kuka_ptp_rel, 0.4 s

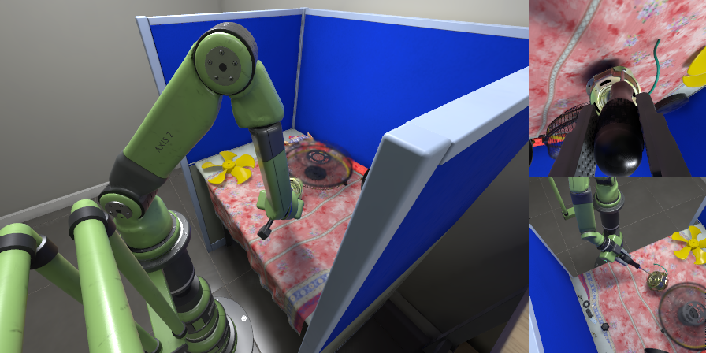R joints 36 37 132 68 50 -166, 340 -54 141, 42 52 -74, -67 73 14, 31. Camera 47 -410 645, 42 63 -65, 83 -56 0

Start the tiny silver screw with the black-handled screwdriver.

PTP_REL {A1 -0.41, A2 0.35, A3 0.24, A4 0.25, A5 0.35, A6 11.57}
GRIP(1.3)
